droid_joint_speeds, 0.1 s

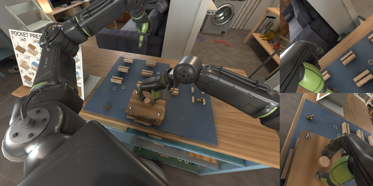R joints 87 0 -85 93 92 -58 -2, 328 194 91, -6 -2 -100, -9 100 -1, 37, tips 16 21 124, 23 73 126, 6 72 125, -10 41 66, -22 39 59. L joints 96 62 -72 95 66 -88 44, 547 378 224, 1 3 -100, -96 -28 -2, 72, tips 15 12 123, 15 -105 124, 6 -44 74, -10 -40 66, -21 -39 60. Torso joints 320. Base. Head 38 50. Camera 83 50 484, 50 39 -77, 61 -79 0

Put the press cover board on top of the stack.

[0.00, 0.00, 0.00, 0.00, 0.00, 0.00, 0.01, 0.62, 0.000, 0.000, 0.000, 0.000, 0.000, 0.000, 0.000, 0.000, 0.000, 0.000, 0.000, 0.000, 0.000, 0.000, 0.000, 0.04, -0.60, -0.08, -0.43, -0.27, -0.13, 0.37, 0.26, 0.000, 0.000, 0.000, 0.000, 0.000, 0.000, 0.000, 0.000, 0.000, 0.000, 0.000, 0.000, 0.000, 0.000, 0.000, -0.001, 0.000, 0.000, 0.00, 0.00, 0.00]
